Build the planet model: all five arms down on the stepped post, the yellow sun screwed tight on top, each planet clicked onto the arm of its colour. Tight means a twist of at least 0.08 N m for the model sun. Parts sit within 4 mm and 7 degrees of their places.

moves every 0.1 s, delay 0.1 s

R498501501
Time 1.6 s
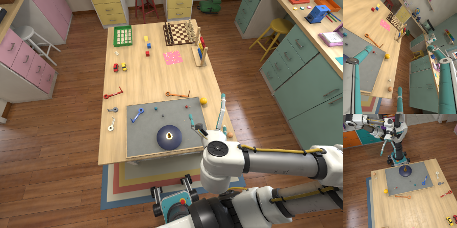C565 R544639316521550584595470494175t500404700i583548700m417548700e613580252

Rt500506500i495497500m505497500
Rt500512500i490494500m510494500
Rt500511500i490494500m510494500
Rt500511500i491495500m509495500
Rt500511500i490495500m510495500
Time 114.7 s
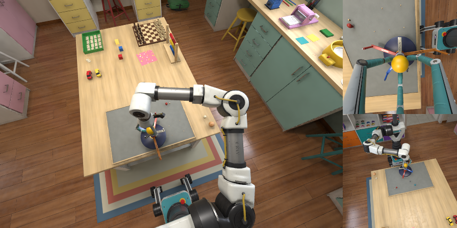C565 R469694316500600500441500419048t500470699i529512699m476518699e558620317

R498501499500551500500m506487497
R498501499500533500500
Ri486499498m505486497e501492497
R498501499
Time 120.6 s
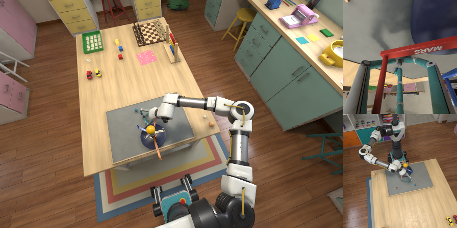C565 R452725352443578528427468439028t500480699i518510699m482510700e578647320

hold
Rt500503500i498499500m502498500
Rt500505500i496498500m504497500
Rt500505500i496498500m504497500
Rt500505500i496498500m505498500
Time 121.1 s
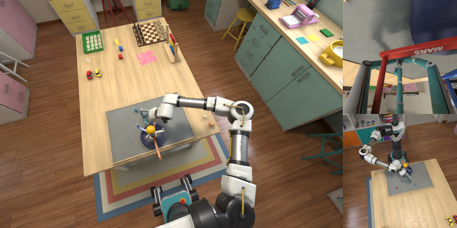C565 R452725352443578528427468439019t500484699i514508699m486508700e578648320

Rt500505500i496498500m505498500
Rt500505500i496497500m505498500
R499501501t500500499i496497500m500499500
R499497501t500503499i496498499m504497498
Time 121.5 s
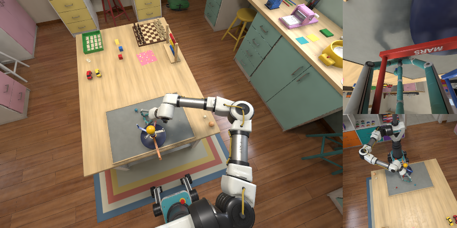C565 R452725352443578528427468439013t500487700i511507700m488507700e578648320

R499492501t500508497i491495496m511493495
R499480500500499500500t500510497i490494495m513493495
R499468500501499499500e507482497
R500453500502497498500e507474496
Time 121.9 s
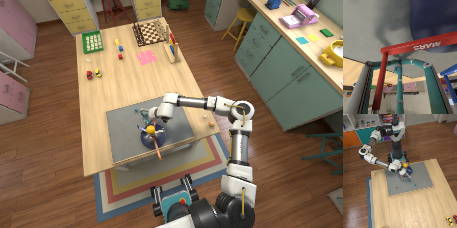C565 R452721352443578528427468439011t500488699i511506699m489507699e578645320

R499442498505494497500e508467494
R500434496509489494500
R500432494514483492500
R500437491519476488500
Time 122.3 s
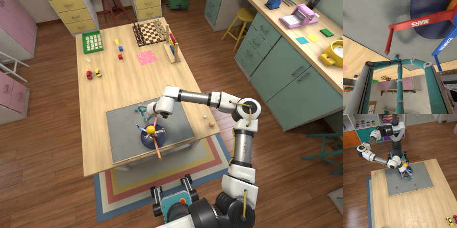C565 R452698351444578529433478429011t500489699i511506699m489507699e579634318

R500446489523471486500
R500458487525467484500
R500468487526466483500
R501478487526466482500e498479494
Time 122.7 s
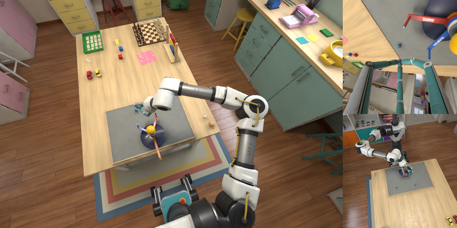C565 R453684348447579531456506410011t500489699i511506699m489507699e579626316

R501486487526465481500e499480494
R500492486526465481500
R500496486525465481500
R500499487525465481500
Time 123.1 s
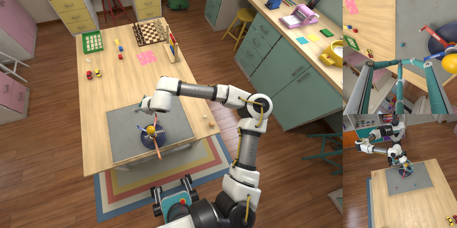C565 R454678343450580534498538408011t500489699i511506699m489507699e577620314

R501500487524465480500
R501501487524465480500
R501502487524465479500e498485495
R500502487523464479500i489495496m511492496
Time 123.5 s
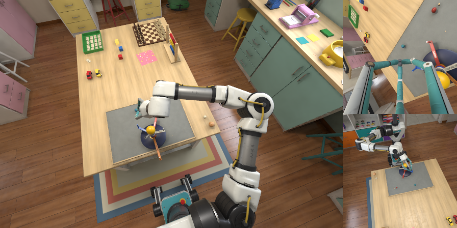C565 R455678339454580537542557429011t500489699i511506699m489507699e576617314

R500502487523464478500
R500502487522465478500
R501502487522465478500
R501501486521465478500
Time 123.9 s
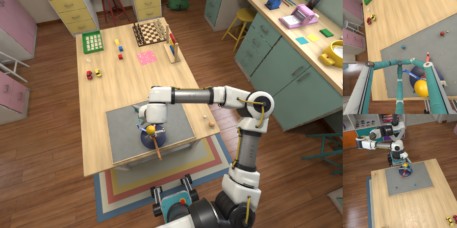C565 R456678335458581541577556469011t500489699i510506699m489506700e573613313

R501502486521464477500e496485494
R500501487520464477500e493484493
R500501487520464476500
R500502487519464476500
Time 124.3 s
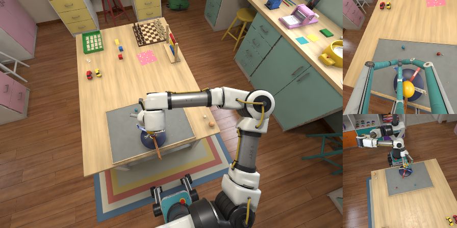C565 R456678330461581544592535515011t500489699i510506699m489506700e570608311

R501502487519465476500
R501501487519465476500
R500501486518464475500e492483492
R500502487518464474500
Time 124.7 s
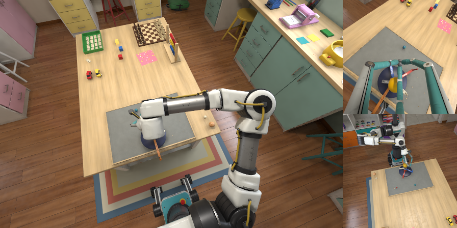C565 R457678326465581547583503556011t500489699i510506699m489506700e567604309

R501502487518464474500
R501502487517465474500
R501502487516465474500
R500502487516465473500i490494496m512493495
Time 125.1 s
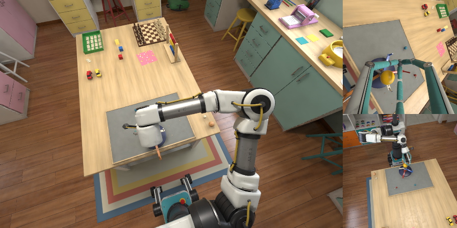C565 R458678322469581550550469581011t500489699i510506699m489506700e563600308

R500501486516464473500e490485491
R500502487515464473500e489485490
R501502487515465472500
R501503487514465472500
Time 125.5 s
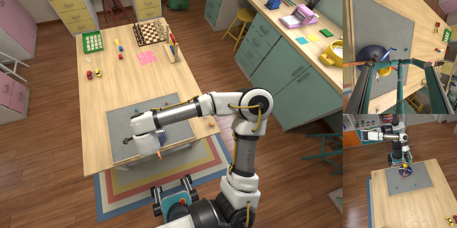C565 R459678317474580554496444582011t500489699i510506699m489506700e559596305

R500504487514465472500
R500505487513465471500
R500507487513465471500
R500510487513465470500e483488490
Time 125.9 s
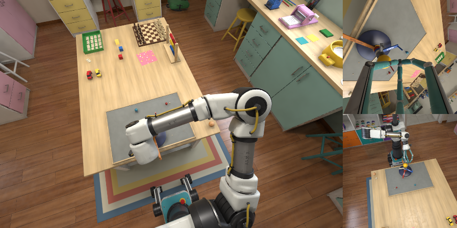C565 R460679313478579556448441562011t500489699i510506699m489506700e554593303

R501515487512466470500e480489490
R501522487512467471500e477492492
R501530488511469472500e473497495
R500533491508476479500e474501497
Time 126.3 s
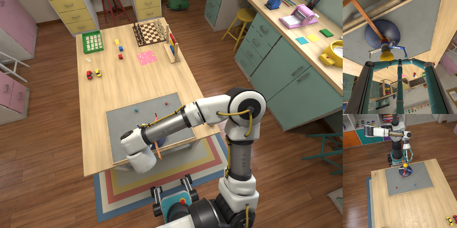C565 R461685309481578560413458528011t500489699i510506699m489506700e546590301

R500531495505485487500
R499522498502493493500
R499513499
R499507500500499499500
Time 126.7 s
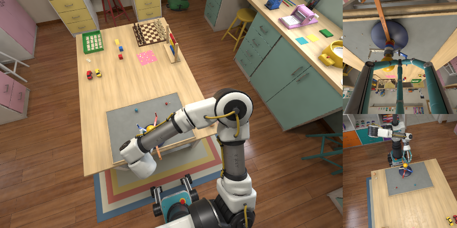C565 R461692307483578561406468514011t500489699i510506699m489506700e540592301

hold
hold
hold
R500505501
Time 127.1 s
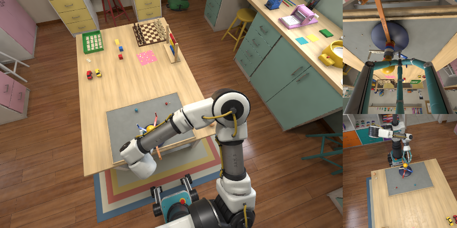C565 R461693307483578561406468514011t500489699i510506699m489506700e540592301

R500508501501500501500
R500510501
R499509500
R499509500
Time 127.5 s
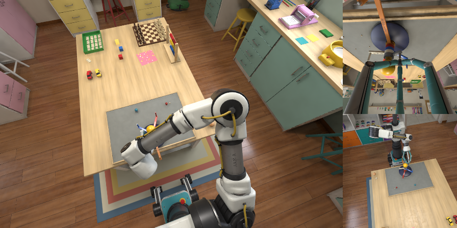C565 R462695307482577561406468513011t500489699i510506699m489506700e539593302

R499509500
R498509500
R498508500
R499503500i489493496m513493495
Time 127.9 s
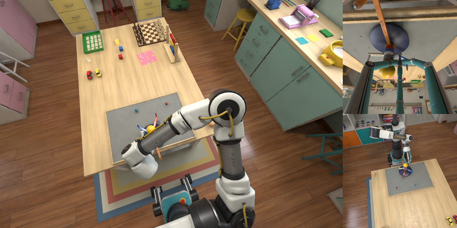C565 R461697307482577562406467513011t500489699i510506699m489507700e538594302

R500499501t500509497i488492495m515491494
R500497501t500511497i486491494m516490493
Ri485491493m517490493
Rt500508498i489494496m511493496
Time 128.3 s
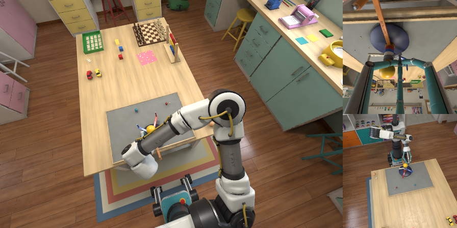C565 R462697307482577561406467513011t500489699i511506699m490507699e539594302

hold
Ri490495496
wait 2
Rt500504499i495497498m506496498
R498503501t500499500i500499500m501500500
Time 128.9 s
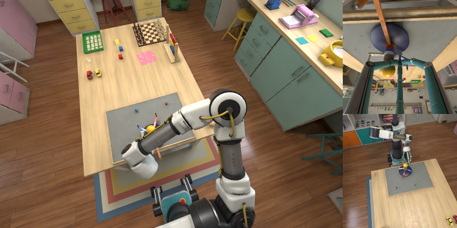C565 R462696307482577561406467513011t500488700i511506699m489506700e539593302

Ri501500500m499501500
R499500501t500499500i501501500m499501500
R501489502t500498500i501501500m498501500
R505476503499502500500t500497500i502502500m498501500
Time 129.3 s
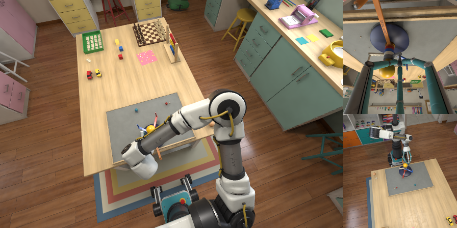C565 R462696307482577561406467513016t500486700i512507699m487508700e539593302

R516465509498506501500t500492500i507504500m493504500
R530461515496510502500t500492500i507504500m493504500
R544470522495514503500i505503500e563492496
R553481526494517504500e567499498
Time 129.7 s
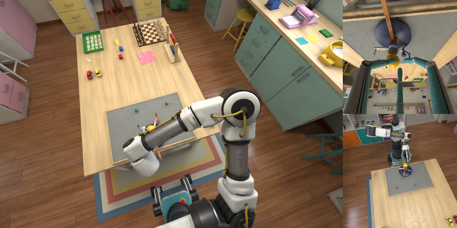C565 R468685310485578561408466521032t500478700i519511699m481511700e554590301

R558492528493519504500e566505498
R560497529493521504500
R561500529494521504500
R561501530495522503500
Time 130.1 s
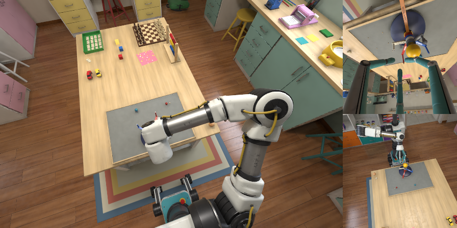C565 R488682319493582557417464542034t500477700i520511699m480512700e575593301

R561501530495522503500
R560501529496522502500e558528495
R560501529497522502500
R561502530497522502500
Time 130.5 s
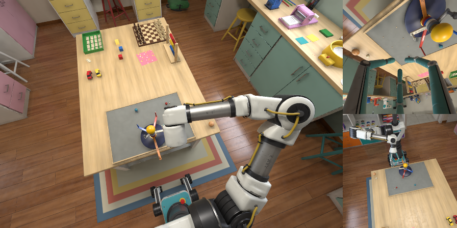C565 R511681329505585552433464565034t500477700i520511699m480512700e594601299

R561504530498522502500
R561506529498522502500e547524483
R559513529499521501500e542523483
R557520528499521501500e539531487
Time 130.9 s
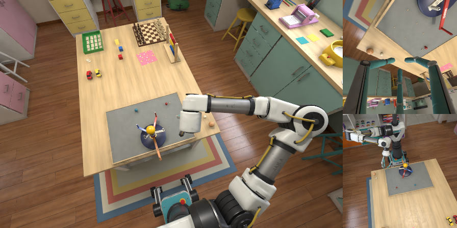C565 R532683338514587548452464580034t500477700i520511699m480512700e608610295

R553530526500519500500e534538492
R548540524500518500500
R540550520501515500500
R532558516501512500500
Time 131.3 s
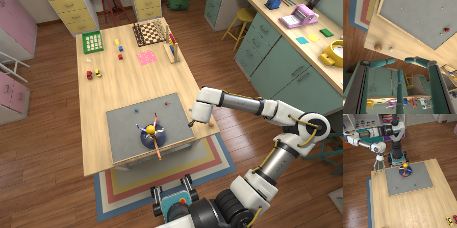C565 R549695346523587543470464588034t500477700i520512699m480512700e617622293

R522563511501508500500
R514563507501505500500e506523503
R507553503
R503540501
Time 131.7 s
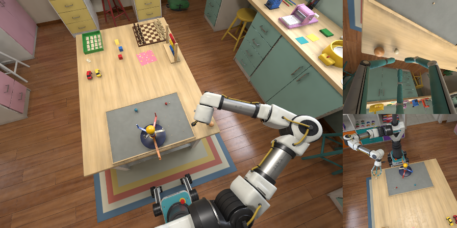C565 R555712349526587542477463590034t500477700i520512699m480512700e618629295

R500525501
hold
R499506501
hold
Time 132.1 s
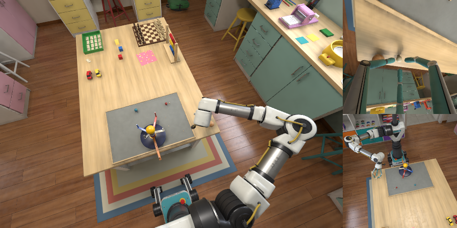C565 R556720349526587543477463590034t500477700i520512699m480512700e618631296

hold
hold
R501509503
R502515505
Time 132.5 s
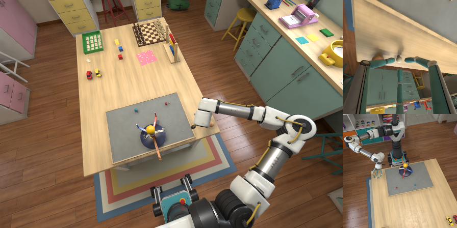C565 R556721349526587543477463590034t500477700i520512699m480512700e618631296

R503520507
R503519506
R501514504
hold
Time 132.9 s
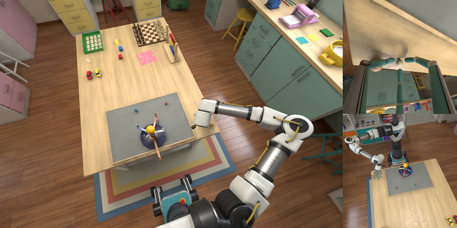C565 R557726351526587542477463590034t500477700i520512699m480512700e617633297

hold
hold
Rt500504500i498499500m503498500
Rt500506500i496498500m505497500
Rt500506500i496498500m505497500
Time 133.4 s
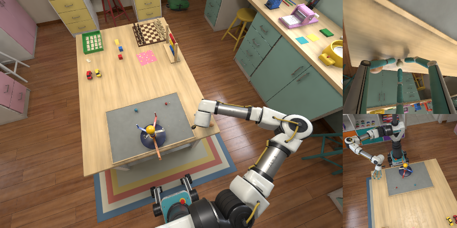C565 R557727351526587543477463590027t500481700i518510699m482510700e617634297

Rt500506500i496498500m505497500
Rt500506500i496497500m505497500
Rt500506500i496497500m505497500
Rt500504498i496497498m505497497
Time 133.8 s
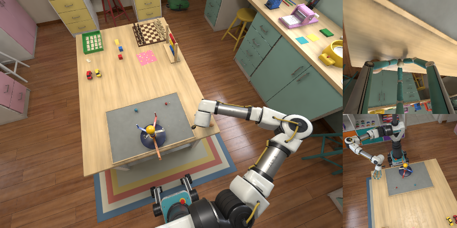C565 R557727351526587543477463590019t500486701i515509700m486509701e617634297

Rt500508497i490494496m511493495
Rt500512495i484491493m516490493
Rm516490493
Ri484491494
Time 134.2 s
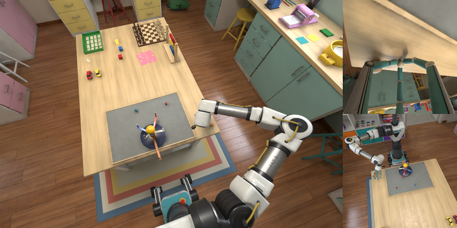C565 R557727351526587543477463590016t500487699i514508699m487508699e617634297

R499497501
R499491501
R498479500
R497468499
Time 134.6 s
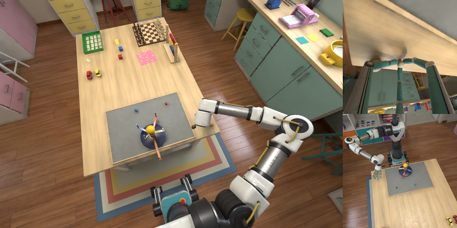C565 R557723351526587543477463590016t500487699i514508699m487508699e618633296

R492454497499498500500
R486444495498495500500
R476440490497490500500
R467442486497486500500
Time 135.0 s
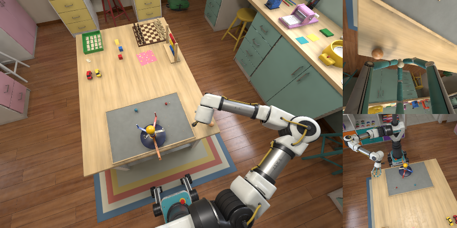C565 R552705349522588543471464589016t500487699i514508699m487508699e619628294

R457451481497482500500
R450461478496479500500e488479503
R446472476497476501500e486481504
R444481475497475501500e486482505
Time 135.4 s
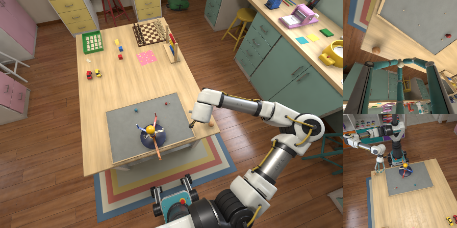C565 R536692341512589544451467580016t500487699i514508699m487508699e614621295

R444489474498475501500
R443495474499475501500i484492494m516492494
R443499475500475501500
R443502474500475501500e479490511
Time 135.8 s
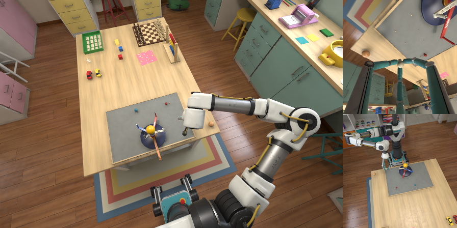C565 R519689334500590545433467566016t500488699i514509699m487508699e606616300

R443503474501475502500
R443503474502475502500
R444504475503475502500
R447506476504477501500e472494512
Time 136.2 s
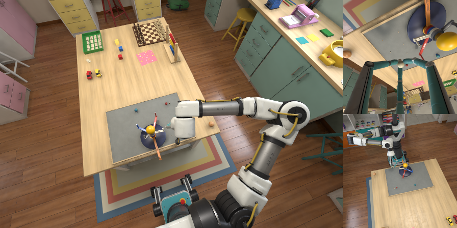C565 R498690324485588545416465541016t500488699i514509699m487508699e596613304

R456509480503481501500e477494509
R467510486503486501500
R480508492502491501500
hold
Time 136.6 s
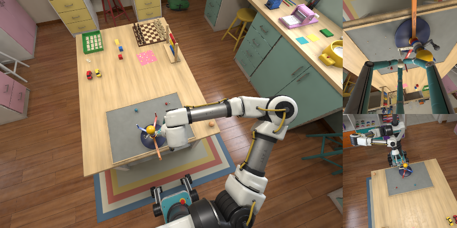C565 R487692320477587545411463526016t500488699i514509699m487508699e588611308

R496503499
hold
hold
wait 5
R500505502499500501500
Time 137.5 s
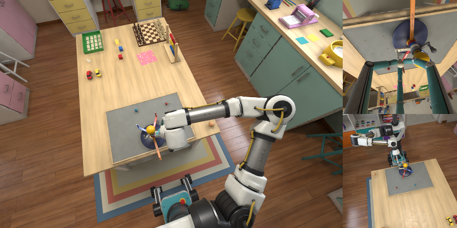C565 R487692320476586544411463526016t500488699i514509699m487508699e588611308

R502509503499500502500
R502511503
R501510502
R500509501
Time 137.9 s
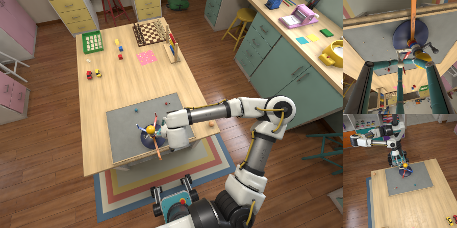C565 R487695320475586544412461526016t500488699i514509699m487508699e589614308

R500510501
R500510501
R500509501i483492493
R499505501
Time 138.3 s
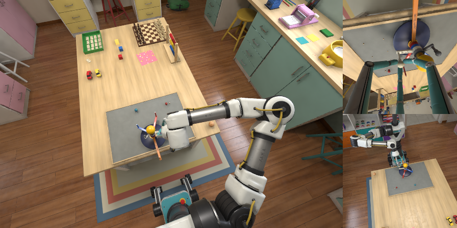C565 R488697320475586544412461526016t500488699i514509699m487508699e589615309

R498500501
R497498501
R497496500
R497497500
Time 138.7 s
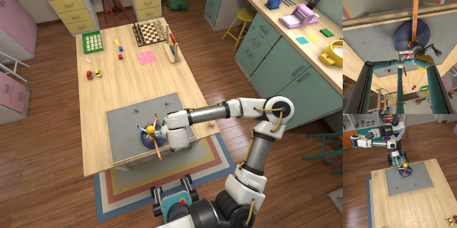C565 R488696320475586544412461526016t500488699i514509699m487508699e589615308

R498498501
R499499501
hold
R499500501
hold
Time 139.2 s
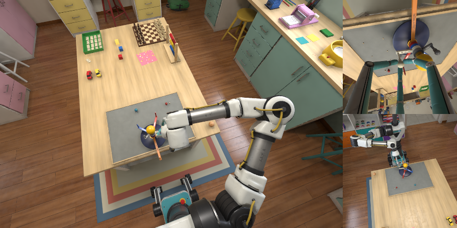C565 R487696320475586544412461526017t500488699i514509699m487509699e589614308

hold
R499502500t500505498i491496497m508495497
R499503500t500501500i499500500m500499500
Rt500499500i501500500m499500500
R499500501t500498500i501501500m499501500
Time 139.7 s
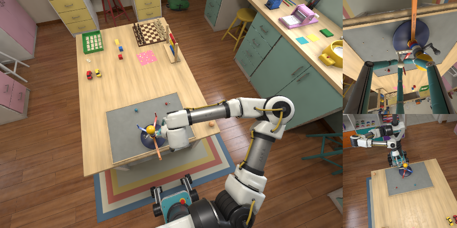C565 R487696320475586544412461526019t500487699i516510699m486509700e589614308

R497488502499504503500t500498500i501501500m499501500
R495475504497510506500t500498500i502501500m498501500
R492469507493520511500t500492500i506503500m494503500e507489492
R489470509490529516500t500492500i505502500m495502500
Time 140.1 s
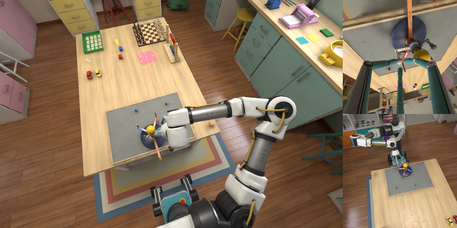C565 R486688322474586543419456539031t500480699i520512699m482512700e590613307

R486476512488536520500i502500500
R484483512487539522500
R484489513486540522500
R484494513486540522500e496499501
